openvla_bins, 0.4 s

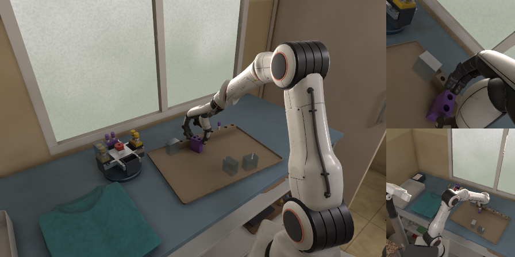R 17 42 1146, -3 85 53, -81 -33 49, 59, tips 21 26 176, 34 106 178, 9 106 178, -14 57 94, -30 55 84. Base. Camera 709, 1 -85 -52

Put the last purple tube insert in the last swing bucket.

128 128 128 128 128 128 91 128 132 128 128 124 128 127 124 127 128 128 128 128 128 128 128 128 128
